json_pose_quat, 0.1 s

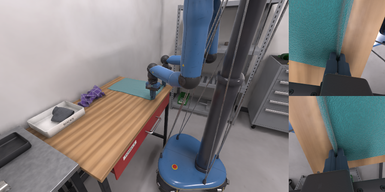R 329 -176 856, 1 0 -100, 100 -1 1, 5. L 326 59 856, 0 0 -100, -100 1 0, 6. Base. Camera -38 820 1361, 43 -75 -50, -88 -48 -4
{"right": {"position": [0.329, -0.176, 0.856], "rotation": [0.001, 0.712, 0.703, 0.004], "gripper": 0.005}, "left": {"position": [0.326, 0.059, 0.856], "rotation": [0.000, -0.702, 0.712, -0.002], "gripper": 0.006}, "base": [0.000, 0.000, 0.000]}

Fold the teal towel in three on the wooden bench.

{"right": {"position": [0.340, -0.176, 0.871], "rotation": [0.007, 0.712, 0.703, 0.010], "gripper": 0.000}, "left": {"position": [0.338, 0.059, 0.872], "rotation": [0.009, -0.702, 0.712, -0.009], "gripper": 0.007}}
